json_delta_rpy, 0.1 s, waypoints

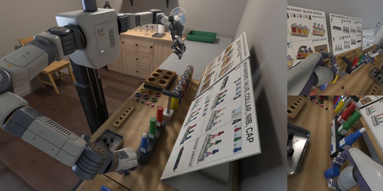R 488 -414 37, 0 0 -100, 38 93 0, 31, tips 15 24 124, 24 69 125, 6 69 125, -10 40 66, -22 39 60. L 455 154 284, -26 -72 -64, -94 34 0, 0, tips 33 -78 95, 28 -110 121, 5 -40 64, -9 -38 59, -22 -37 55. Base. Camera 684 -635 601, -37 71 -60, 89 46 -1

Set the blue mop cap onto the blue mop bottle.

{"right": {"position": {"x": -0.1, "y": -0.2, "z": 0.7}, "grip": 0.24, "thumb": {"thumb_x": 0.0, "thumb_y": 4.3, "thumb_z": 0.0}, "index": {"index_x": 0.0, "index_y": -4.8, "index_z": 0.0}, "middle": {"middle_x": 0.0, "middle_y": -4.8, "middle_z": 0.0}, "ring": {"ring_x": 0.0, "ring_y": 0.0, "ring_z": 0.1}, "little": {"little_x": 0.9, "little_y": -0.3, "little_z": 0.1}}, "left": {"position": {"x": 0.3, "y": 0.0, "z": 0.3}, "rotation": {"roll": 0.4, "pitch": -0.4, "yaw": 0.8}, "thumb": {"thumb_x": 0.1, "thumb_y": -0.1, "thumb_z": 0.0}, "index": {"index_x": 0.1, "index_y": -1.2, "index_z": -0.9}, "middle": {"middle_x": 0.0, "middle_y": -0.1, "middle_z": 0.0}, "ring": {"ring_x": -0.1, "ring_y": 0.3, "ring_z": -0.5}, "little": {"little_x": -0.1, "little_y": 0.2, "little_z": -0.2}}, "base": {"forward": 0.0, "left": 0.9, "turn_left": 0.0}}
